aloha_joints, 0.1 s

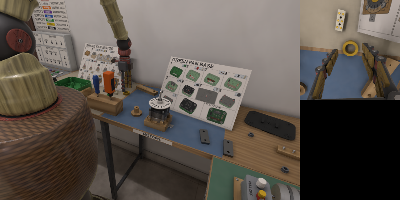R joints 3 28 38 83 1 31 83, 607 -31 53, 0 0 -100, 100 5 0, 61. Torso joints 287. Base. Camera -242 -489 484, 83 28 -48, 33 -94 3
[0.058, 0.491, 0.665, 1.449, 0.010, 0.535, 1.455, 0.46, 0.287, 0.000, 0.000, 0.000]

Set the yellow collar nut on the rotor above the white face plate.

[0.058, 0.528, 0.676, 1.429, 0.010, 0.507, 1.455, 0.46, 0.287, 0.000, 0.000, 0.000]
